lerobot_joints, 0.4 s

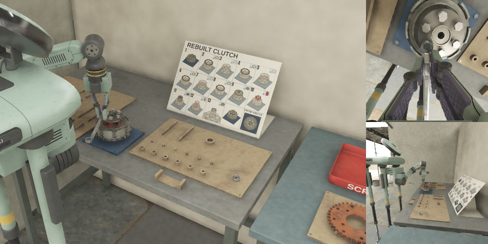R joints -91 105 55 129 54 103 -83, 502 94 125, 1 -5 -100, 56 -83 4, 10. Torso joints 584. Base. Camera -301 -855 856, 68 50 -53, 61 -79 3
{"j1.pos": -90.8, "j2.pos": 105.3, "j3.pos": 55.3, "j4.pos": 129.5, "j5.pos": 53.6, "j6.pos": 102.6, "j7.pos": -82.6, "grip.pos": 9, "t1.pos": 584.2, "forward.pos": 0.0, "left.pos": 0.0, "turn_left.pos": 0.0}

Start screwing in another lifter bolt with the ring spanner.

{"j1.pos": -92.1, "j2.pos": 105.8, "j3.pos": 57.4, "j4.pos": 127.2, "j5.pos": 54.2, "j6.pos": 104.5, "j7.pos": -25.5, "grip.pos": 0, "t1.pos": 585.6, "forward.pos": 0.1, "left.pos": 0.1, "turn_left.pos": 0.0}
